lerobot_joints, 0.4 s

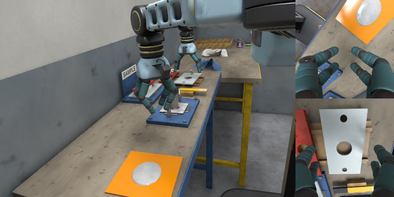R joints 92 77 -102 124 -95 82 58, 384 -296 71, 0 0 -100, -98 18 0, 111, tips 19 -64 131, 19 63 131, -19 63 131, -19 -63 131. L joints 125 75 -125 123 -83 84 80, 393 301 135, 0 0 -100, 82 58 -1, 23, tips 19 20 131, 19 -20 131, -19 -20 131, -19 20 131. Torso joints 692. Base. Camera 235 839 378, 30 -88 -37, -95 -28 -10
{"right_j1.pos": 92.3, "right_j2.pos": 77.3, "right_j3.pos": -101.8, "right_j4.pos": 124.2, "right_j5.pos": -94.8, "right_j6.pos": 81.9, "right_j7.pos": 57.7, "right_grip.pos": 99, "right_thumb_x.pos": 18.6, "right_thumb_y.pos": -63.6, "right_thumb_z.pos": 131.3, "right_index_x.pos": 18.6, "right_index_y.pos": 63.5, "right_index_z.pos": 131.3, "right_middle_x.pos": -18.6, "right_middle_y.pos": 63.5, "right_middle_z.pos": 131.3, "right_ring_x.pos": -18.6, "right_ring_y.pos": -63.5, "right_ring_z.pos": 131.3, "left_j1.pos": 125.4, "left_j2.pos": 74.8, "left_j3.pos": -125.5, "left_j4.pos": 122.5, "left_j5.pos": -82.8, "left_j6.pos": 84.4, "left_j7.pos": 79.9, "left_grip.pos": 21, "left_thumb_x.pos": 18.8, "left_thumb_y.pos": 20.0, "left_thumb_z.pos": 130.9, "left_index_x.pos": 18.6, "left_index_y.pos": -19.7, "left_index_z.pos": 130.8, "left_middle_x.pos": -18.6, "left_middle_y.pos": -19.9, "left_middle_z.pos": 131.1, "left_ring_x.pos": -18.6, "left_ring_y.pos": 19.6, "left_ring_z.pos": 131.0, "t1.pos": 692.0, "forward.pos": 0.0, "left.pos": 0.0, "turn_left.pos": 0.0}

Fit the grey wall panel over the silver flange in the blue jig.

{"right_j1.pos": 87.1, "right_j2.pos": 75.4, "right_j3.pos": -104.4, "right_j4.pos": 121.9, "right_j5.pos": -100.0, "right_j6.pos": 75.8, "right_j7.pos": 58.3, "right_grip.pos": 99, "right_thumb_x.pos": 18.6, "right_thumb_y.pos": -63.4, "right_thumb_z.pos": 130.7, "right_index_x.pos": 18.6, "right_index_y.pos": 63.9, "right_index_z.pos": 131.1, "right_middle_x.pos": -18.6, "right_middle_y.pos": 63.9, "right_middle_z.pos": 131.1, "right_ring_x.pos": -18.6, "right_ring_y.pos": -63.9, "right_ring_z.pos": 131.1, "left_j1.pos": 125.5, "left_j2.pos": 74.8, "left_j3.pos": -125.5, "left_j4.pos": 122.6, "left_j5.pos": -82.9, "left_j6.pos": 84.4, "left_j7.pos": 79.9, "left_grip.pos": 21, "left_thumb_x.pos": 18.8, "left_thumb_y.pos": 19.7, "left_thumb_z.pos": 131.4, "left_index_x.pos": 18.6, "left_index_y.pos": -20.0, "left_index_z.pos": 130.9, "left_middle_x.pos": -18.6, "left_middle_y.pos": -20.3, "left_middle_z.pos": 131.2, "left_ring_x.pos": -18.6, "left_ring_y.pos": 19.7, "left_ring_z.pos": 130.9, "t1.pos": 692.0, "forward.pos": 0.0, "left.pos": 0.0, "turn_left.pos": 0.0}
